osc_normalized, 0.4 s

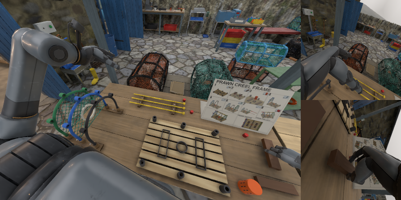R 553 -525 43, 59 2 -81, 21 96 17, 17, tips 12 24 123, 26 71 125, 6 44 67, -13 40 60. L 455 366 439, 58 -52 -63, -63 -78 6, 96, tips 17 13 122, 29 -106 123, 6 -107 125, -18 -107 121. Base. Camera 125 30 660, 61 28 -74, 42 -91 0

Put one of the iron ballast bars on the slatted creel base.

[0.070, 0.446, 0.226, 0.004, 0.029, 0.034, 0.94, 0.006, -0.005, 0.003, 0.001, -0.004, -0.006, 0.000, 0.000, -0.021, 0.000, 0.006, -0.012, 0.000, 0.000, 0.000, 0.000, 0.000, 0.000, -1.00, 0.000, 0.000, 0.000, 0.000, 0.000, 0.000, 0.000, 0.000, 0.000, 0.000, 0.000, 0.000, 0.000, 0.000, 0.000]
